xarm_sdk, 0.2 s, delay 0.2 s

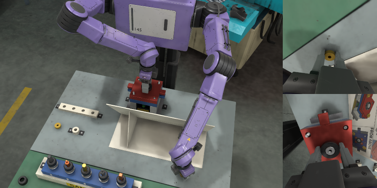R 250 14 955, 0 0 -100, 100 0 0, 51. L 583 257 837, -12 12 -99, -71 -71 0, 29. Base. Camera 1134 222 1975, -62 -17 -77, -26 97 0
right.set_servo_cartesian([249.7, 13.8, 955.5, 180.0, 0.0, 89.9])
right.set_gripper_position(461)
left.set_servo_cartesian([582.9, 256.8, 837.4, -179.9, 9.5, -45.1])
left.set_gripper_position(258)
base.move(0.0, 0.0, 0.0)

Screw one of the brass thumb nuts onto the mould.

right.set_servo_cartesian([249.3, 13.7, 952.0, 179.9, 0.0, 89.9])
right.set_gripper_position(370)
left.set_servo_cartesian([583.0, 256.7, 836.5, -179.9, 9.5, -45.1])
left.set_gripper_position(167)
